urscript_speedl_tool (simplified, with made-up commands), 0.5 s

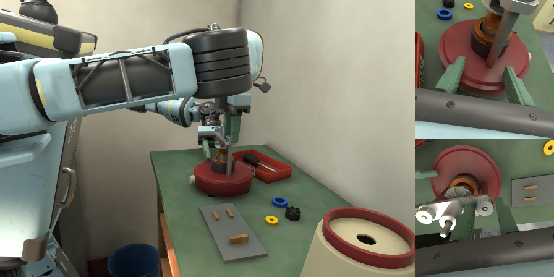R 70 230 760, 0 100 0, 35 0 -94, 32. L 47 333 872, 16 45 -88, -98 0 -18, 59. Base. Camera 399, 1 30 95, 100 -3 0

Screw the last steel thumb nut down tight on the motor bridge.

right: speedl(in_tool([0.001, -0.001, 0.001, 0.00, 0.01, -1.14]), a=5)
right: rq_move(254)
left: speedl(in_tool([0.000, 0.000, 0.000, 0.00, 0.00, 0.00]), a=5)
left: rq_move(117)
set_base([0.000, 0.000, 0.000])
